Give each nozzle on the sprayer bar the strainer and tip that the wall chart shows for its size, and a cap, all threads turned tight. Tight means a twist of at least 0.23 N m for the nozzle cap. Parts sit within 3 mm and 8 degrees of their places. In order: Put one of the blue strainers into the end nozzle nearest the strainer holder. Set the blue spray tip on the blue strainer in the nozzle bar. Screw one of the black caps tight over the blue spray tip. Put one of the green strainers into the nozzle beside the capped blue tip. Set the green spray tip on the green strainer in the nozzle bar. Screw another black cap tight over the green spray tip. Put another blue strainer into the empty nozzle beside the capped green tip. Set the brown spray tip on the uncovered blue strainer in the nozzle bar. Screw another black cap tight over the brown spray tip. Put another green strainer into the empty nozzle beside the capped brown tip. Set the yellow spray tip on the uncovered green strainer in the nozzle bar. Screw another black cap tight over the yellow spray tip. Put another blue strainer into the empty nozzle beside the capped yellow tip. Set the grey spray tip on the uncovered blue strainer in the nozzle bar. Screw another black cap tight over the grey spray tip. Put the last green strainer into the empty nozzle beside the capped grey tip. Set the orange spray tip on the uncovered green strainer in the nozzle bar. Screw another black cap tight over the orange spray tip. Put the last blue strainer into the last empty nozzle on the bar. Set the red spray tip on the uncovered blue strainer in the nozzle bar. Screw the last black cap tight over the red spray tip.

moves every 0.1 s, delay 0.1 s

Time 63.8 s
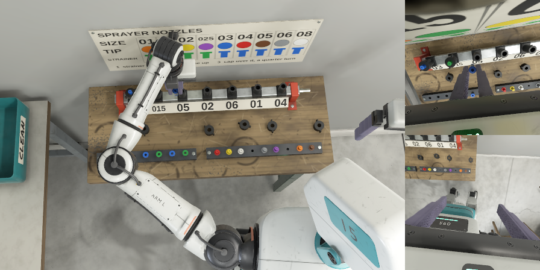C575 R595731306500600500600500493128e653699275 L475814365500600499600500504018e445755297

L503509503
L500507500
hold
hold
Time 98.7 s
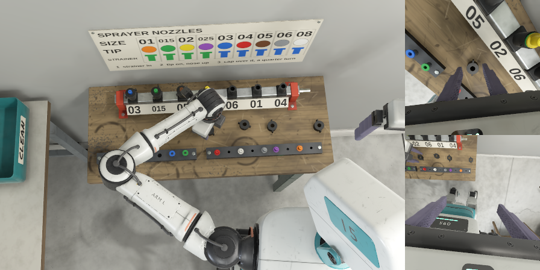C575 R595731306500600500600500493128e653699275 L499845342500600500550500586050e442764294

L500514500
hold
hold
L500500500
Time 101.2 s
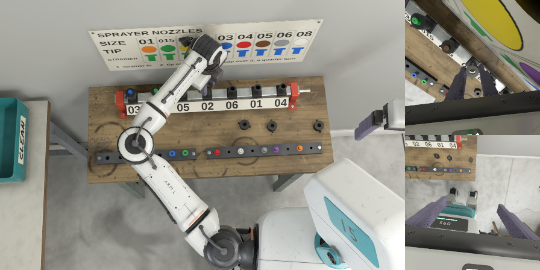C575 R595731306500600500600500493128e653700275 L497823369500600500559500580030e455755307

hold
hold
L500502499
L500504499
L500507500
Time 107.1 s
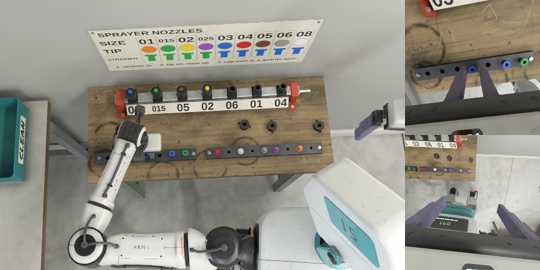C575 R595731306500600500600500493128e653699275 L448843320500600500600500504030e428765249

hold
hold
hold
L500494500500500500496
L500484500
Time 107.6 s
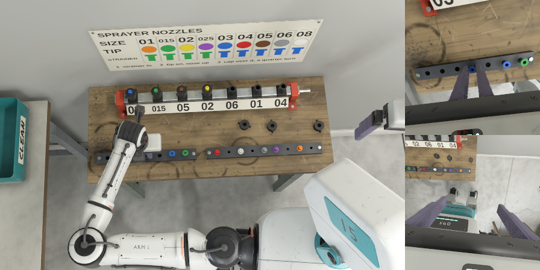C575 R595731306500600500600500493128e653699275 L448843320500600500600500504018e428765249

L507476505
L517473512
L527473520
L534476524
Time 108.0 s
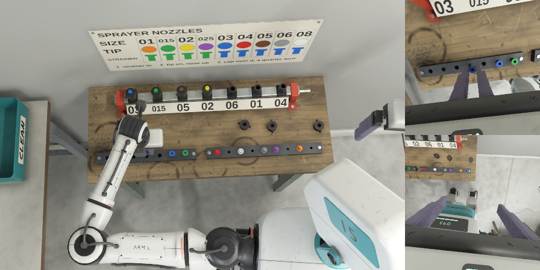C575 R595731305500600500600500493128e653699275 L450835322500600500600500504018e428765251

L537480526
Re500500500 L538483526e509491541
L539484527e512487541
L538484527e515487541
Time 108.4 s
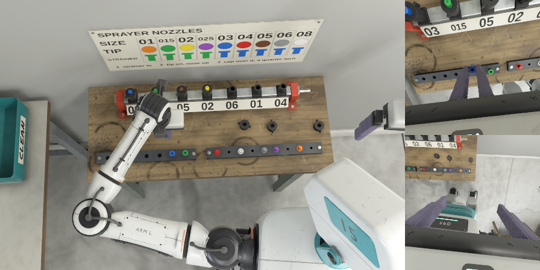C575 R595731306500600500600500493128e653699275 L467824334500600499600500504018e430762269

L539486527e518490541
L539487527
L539488527
L539489528
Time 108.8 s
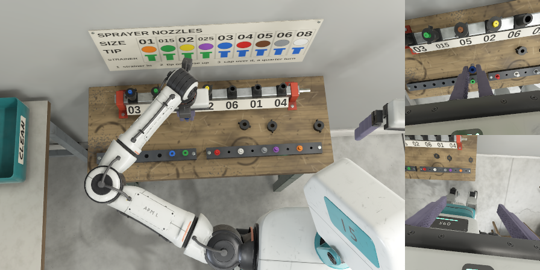C575 R595731306500600500600500493128e653699275 L484818346500600499600500504018e438757287

L540490528
L540491528
L540493528
L539495528e535491528
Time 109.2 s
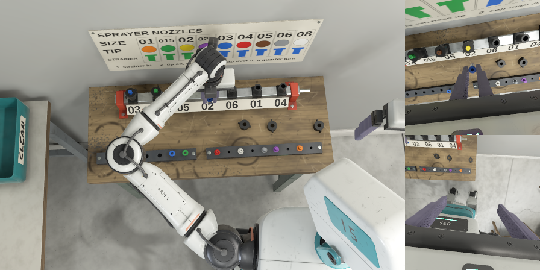C575 R595731306500600500600500493128e653699275 L501813358500600499600500504018e451754303

L534500524
L526505518
L516510511
L506511505
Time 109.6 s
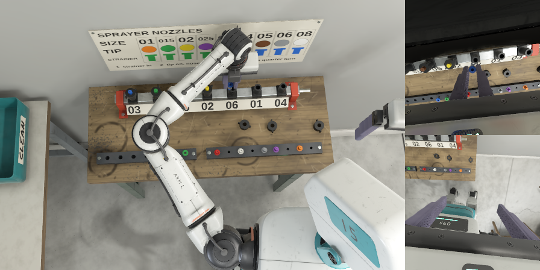C575 R595731306500600500600500493128e653699275 L516813368500600499600500504018e465752314

L501509501
L499504500
hold
hold
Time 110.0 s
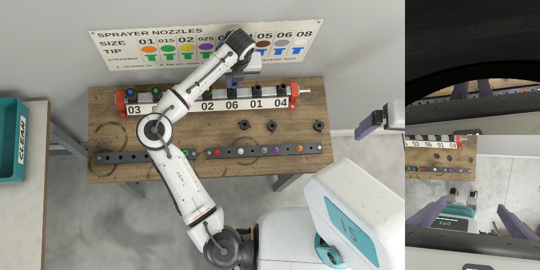C575 R595731306500600500600500493128e653699275 L517817370500600500600500504018e466753315

hold
L500504499
L500508499
L500513499
L500517500
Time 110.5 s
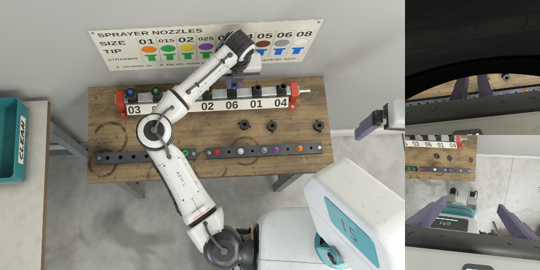C575 R595731306500600500600500493128e653699275 L517818369500600500600500504018e466754315

L500518501
L500515501
L500509500
hold
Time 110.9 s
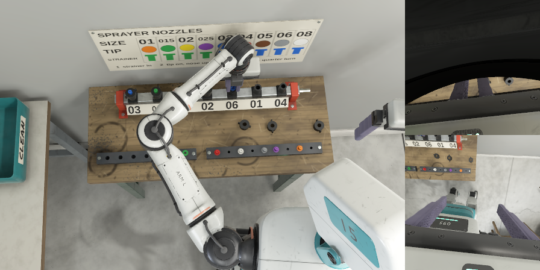C575 R595731306500600500600500493128e653699275 L517825370500600500600500504018e466757315

hold
hold
L500501500500500500510
L500501500500500500508
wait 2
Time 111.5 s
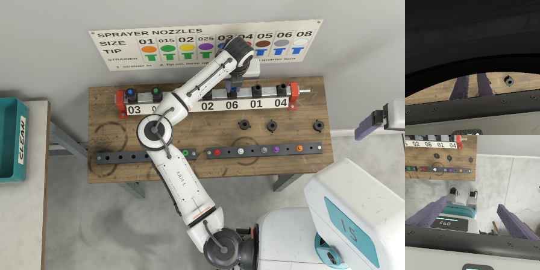C575 R595731306500600500600500493128e653699275 L517826370500600500600500504018e465758315

hold
hold
L500498500
L500492500
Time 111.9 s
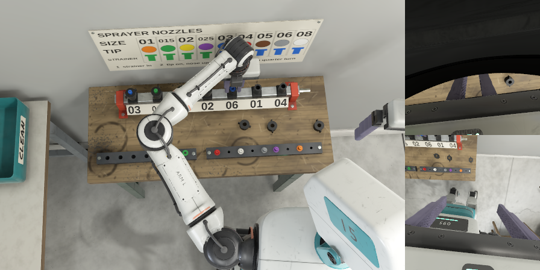C575 R595731306500600500600500493128e653699275 L517826369500600500600500504026e465758315

L501486498
L504484488500499501500
L510484475500498500500e493488494
L517489463500498500500
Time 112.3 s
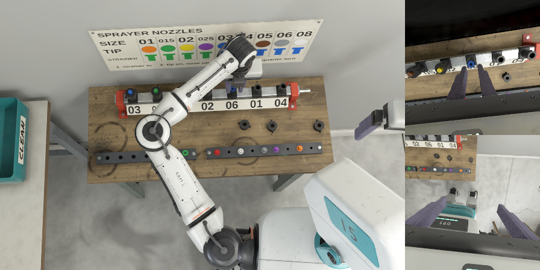C575 R595731306500600500600500493128e653699275 L518822367500600500600500505026e465756315

L523496456500498500500
L526503453
L527509453499498500500
L527516455499498500500
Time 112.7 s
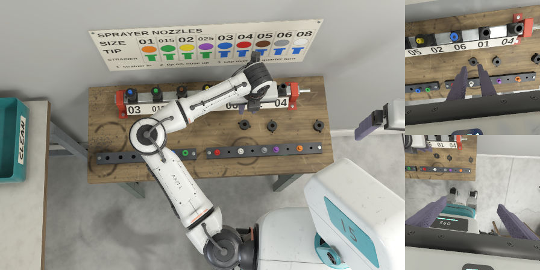C575 R595731306500600500600500493128e653700275 L529820347500600501600500508026e462753312

L527522457499498500500
L524529461499498500500e513507509
L521535467499498499500
L514535478
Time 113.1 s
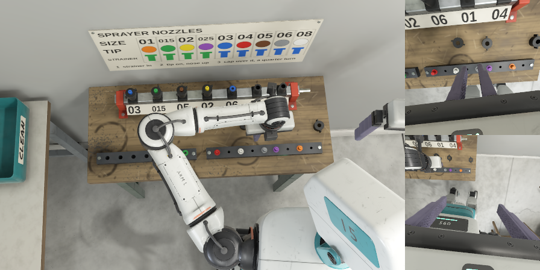C575 R595731306500600500600500493128e653699275 L539829331499600501599501511026e466756315

L508533488500499499500
L503527495500499500500
L501520499
L500510500
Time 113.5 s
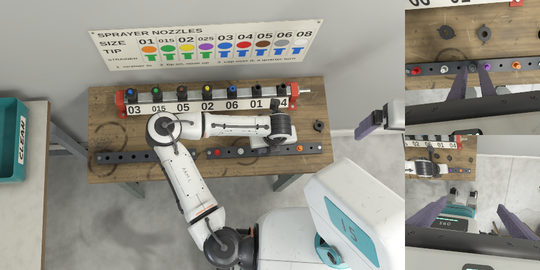C575 R595731306500600500600500493128e653699275 L543844324499600500599501513026e470763318

hold
hold
L500500500
L500500500500500500481
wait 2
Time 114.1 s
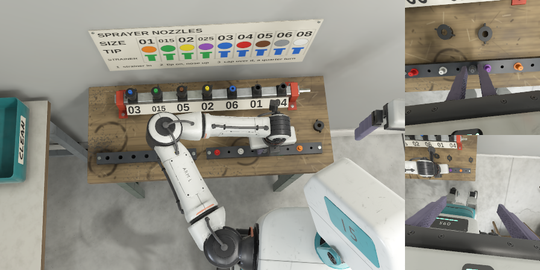C575 R595731306500600500600500493128e653699275 L543845324499600500599500513026e470764318

hold
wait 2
L500499500
L500491500
L499482502
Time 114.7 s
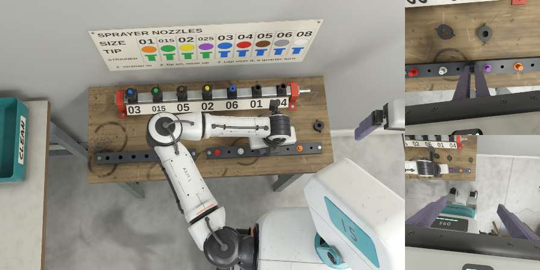C575 R595731306500600500600500493128e653699275 L543845324499600500599501513011e470764318

L495475510
L490471518
L484469528e488482492
L480470536
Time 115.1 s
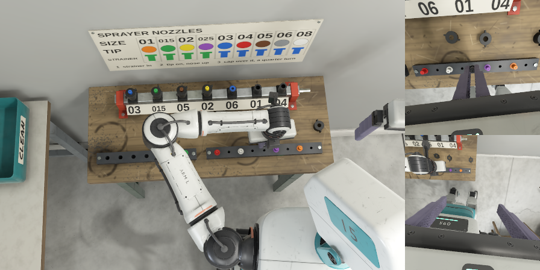C575 R595731306500600500600500493128e653699275 L541835328500600500599500513011e467759316

L478473541
L476476543500500500500
L476479544
L476481544
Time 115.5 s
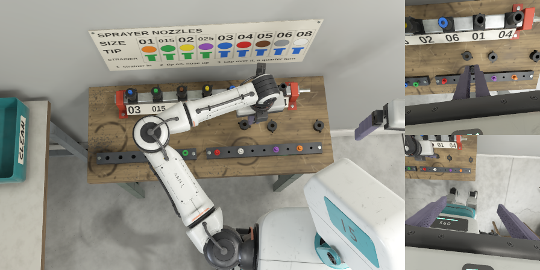C575 R595731306500600500600500493128e653700275 L531823345500600500599500513011e463754313

L476485543
L477490540e506495503
L482500532
L488508522
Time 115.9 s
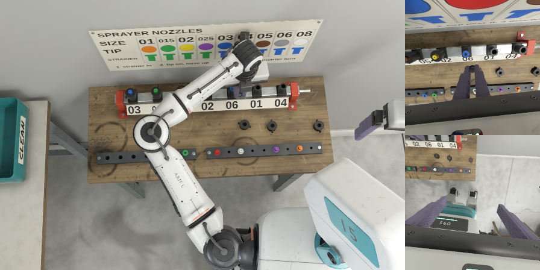C575 R595731306500600500600500493128e653699274 L521816364500600499599500513011e465753314

L494512511
L499511504
L501507500
hold
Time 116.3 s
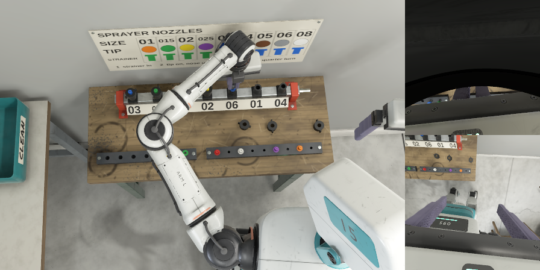C575 R595731306500600500600500493128e653699275 L517820370500600500599500513011e466754315

hold
L500503499
L500505499
L500507500
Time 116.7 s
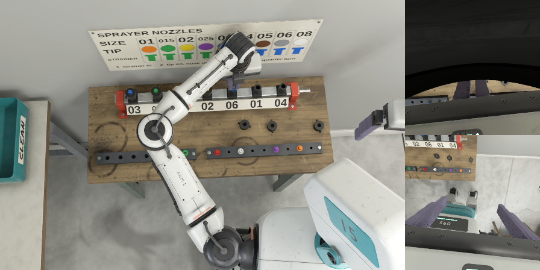C575 R595731306500600500600500493128e653699275 L518821369500600500599500513011e466755315

L500507500
L500505500
hold
hold
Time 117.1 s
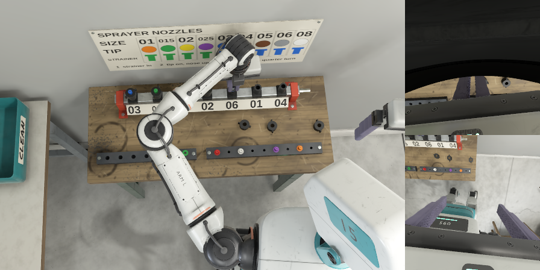C575 R595731306500600500600500493128e653699275 L518824369500600500599500513011e466756315

L500500500500500500511
hold
hold
hold
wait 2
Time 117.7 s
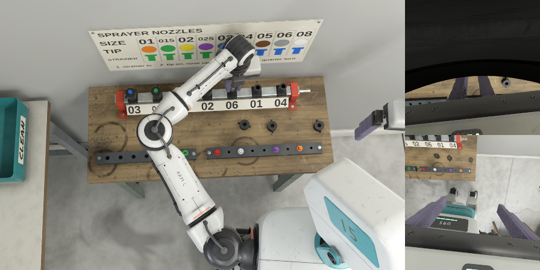C575 R595731306500600500600500493128e653699275 L517824369500600500599500513022e466756315

L500499500500499500500
L500491500500492500500
L501484498500486500528
L506491486500483500500
L512505472500483500500e492498495
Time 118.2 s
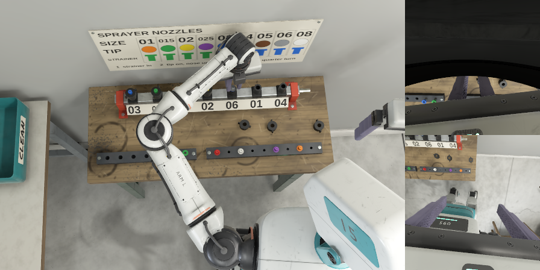C575 R595731306500600500600500493128e653699275 L518820369500600500597500523022e466755315

L514519466500483500500e490502494
L515527466500482500500
L514533468499482500500
L513534472499483499500
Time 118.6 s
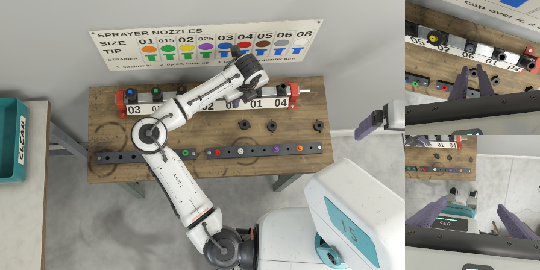C575 R595731306500600500600500493128e653699275 L523827356499600501588500548022e462756313

L509533479500483499500
L505529487500482500500
L502521495500482500500
L501515499500484500500
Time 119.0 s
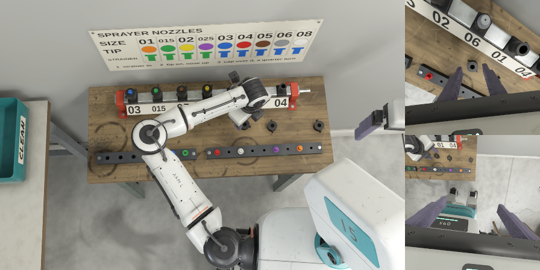C575 R595731306500600500600500493128e653699275 L528841347500600500572500569050e461762313

L500508500500491500500
L500502500500497500500
hold
L500500500
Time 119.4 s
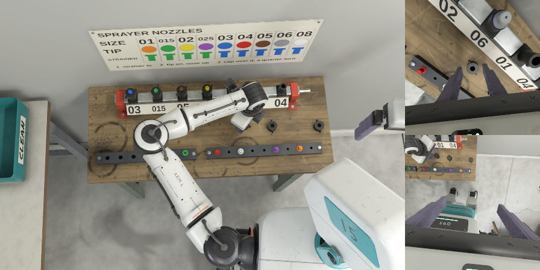C575 R595731306500600500600500493128e653699275 L528845346500600500561500580050e462764313

L500502500
L500510500e501501501
L500517500
L500513500
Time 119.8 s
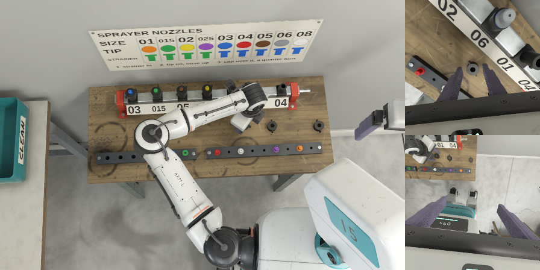C575 R595731306500600500600500493128e653699275 L528848346500600500561500580050e462764313

L500505500
hold
L500500500500500499473
L500500500
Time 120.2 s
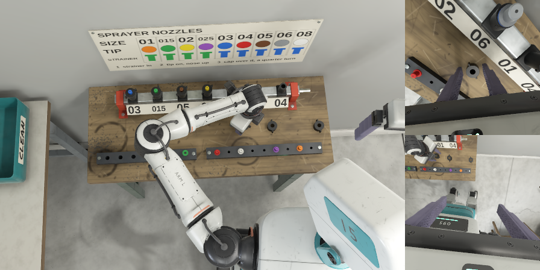C575 R595731306500600500600500493128e653699275 L528850346500600500561500580050e462766314

L500500500500500500500
hold
hold
hold
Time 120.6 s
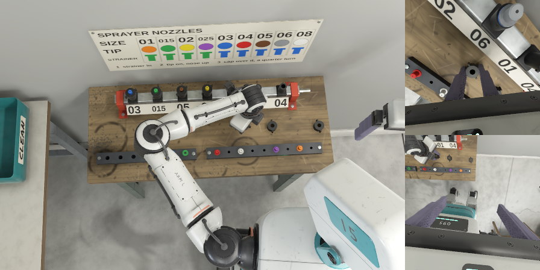C575 R595731306500600500600500493128e653699275 L528850346500600500561500580031e462766313

hold
L500500500500500500490
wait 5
L500489500
L500477500
L500466502
L499460504
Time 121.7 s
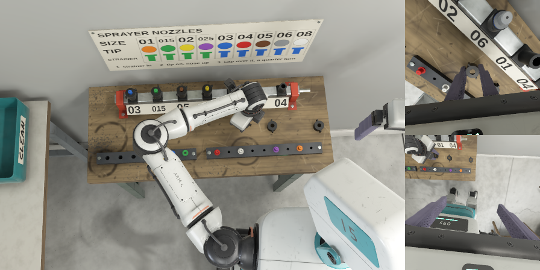C575 R595731306500600500600500493128e653699275 L528844346500600500561500580031e462764313

L497458507e499480498
L495458510e500480498
L493460514e502482499
L492462518
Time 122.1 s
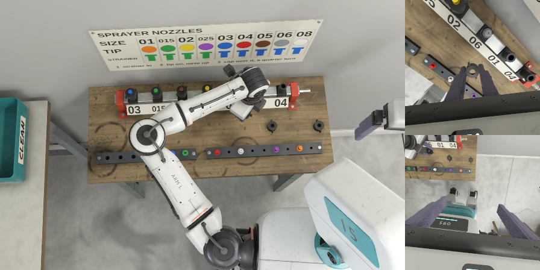C575 R595731306500600500600500493128e653699275 L527827349500600500561499580031e461756312

L490465523500499500500
L488470528
L486483532
L485498533
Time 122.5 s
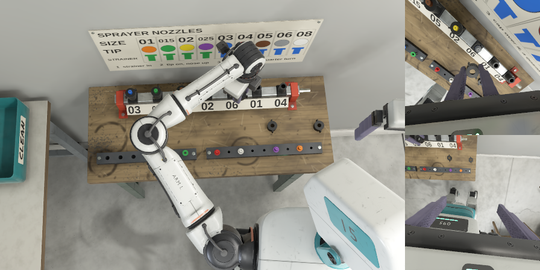C575 R595731306500600500600500493128e653699275 L522812359501600500560500580031e463750312

L489516524
L494528513
L498528506
L499522502e500505501
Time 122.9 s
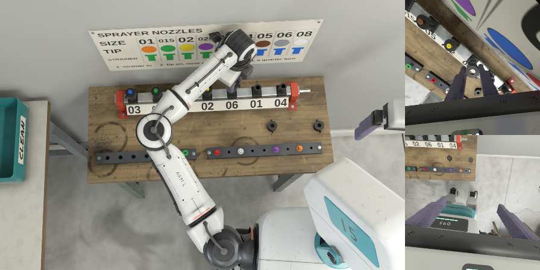C575 R595731306500600500600500493128e653699275 L518817369501600500560500580031e466753315

L500513500e500500500
Le500500500
hold
hold
